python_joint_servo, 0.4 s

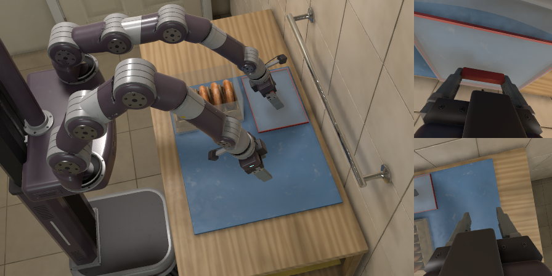R joints 8 31 10 103 18 11 -26, 551 -246 190, 42 0 -91, 1 -100 0, 60. L joints -8 81 -11 66 -11 20 -161, 683 113 37, 42 0 -91, -2 100 0, 89. Torso joints 738. Base. Camera 365 -935 1392, 3 56 -83, 98 -17 -8
right.servo_j([0.144, 0.545, 0.172, 1.803, 0.319, 0.199, -0.456])
right.gripper.move(0.060)
left.servo_j([-0.144, 1.405, -0.186, 1.146, -0.193, 0.348, -2.808])
left.gripper.move(0.089)
torso.move(0.738)
base.move(0.000, 0.000, 0.000)

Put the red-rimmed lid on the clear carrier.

right.servo_j([0.144, 0.543, 0.173, 1.805, 0.321, 0.197, -0.459])
left.servo_j([-0.143, 1.351, -0.186, 1.187, -0.186, 0.361, -2.816])
left.gripper.move(0.079)
